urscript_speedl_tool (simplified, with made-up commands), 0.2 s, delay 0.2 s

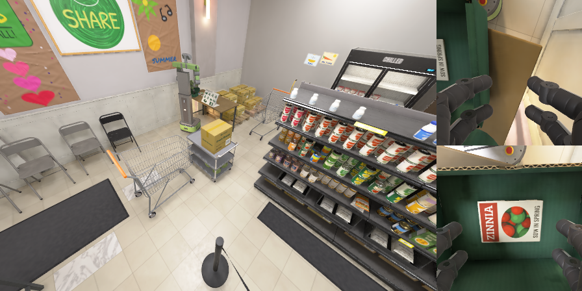R -581 1357 3642, 0 100 1, -87 -1 48, 103, tips 19 -59 148, 18 60 148, -18 58 148, -18 -59 148. L -717 1340 3740, 0 100 0, -88 0 48, 37, tips 18 27 146, 18 -27 146, -18 -26 146, -18 27 146. Base. Camera 1438, 3 64 77, 100 -5 0

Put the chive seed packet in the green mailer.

right: speedl(in_tool([0.015, -0.167, -0.035, 0.02, -0.02, 0.10]), a=5)
right: rq_move(34)
right: set_thumb([0.000, -0.010, -0.004])
right: set_index([0.000, 0.010, -0.004])
right: set_middle([0.000, 0.017, 0.001])
right: set_ring([0.000, -0.016, 0.001])
left: speedl(in_tool([0.001, -0.002, -0.001, 0.00, 0.00, 0.00]), a=5)
left: rq_move(179)
left: set_thumb([0.000, 0.000, 0.000])
left: set_index([0.000, 0.000, 0.000])
left: set_middle([0.000, 0.000, 0.000])
left: set_ring([0.000, 0.000, 0.000])
set_base([0.000, 0.000, 0.00])
